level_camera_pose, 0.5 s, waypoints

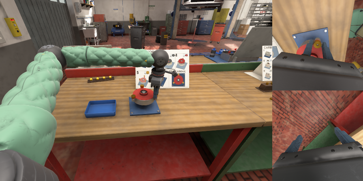R 786 279 141, 0 100 0, -86 0 51, 110. L 112 392 577, 0 100 1, -33 0 -94, 31. Head 31 32. Camera 502, 0 54 84, 100 1 0
R696570285500600500414500551110 L528598394500600501467500406031 E500500

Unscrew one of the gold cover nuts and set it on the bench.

L528598394500600500401500486031
